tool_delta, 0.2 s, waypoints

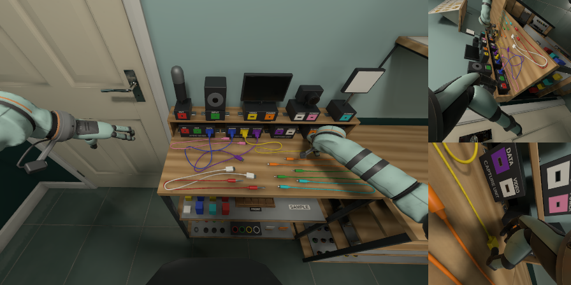R 424 529 425, 44 90 -1, 3 0 100, 17, tips 14 18 90, 14 61 91, 5 36 62. L -287 338 300, -17 90 40, -93 -1 -37, 81, tips 13 10 103, 18 -89 104, 3 -90 105. Base. Head 0 41. Camera 1363, 0 75 66, 100 0 0

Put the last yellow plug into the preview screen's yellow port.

R506500511500500499500t500500500i500500500m500500500 L500500500 B500500500
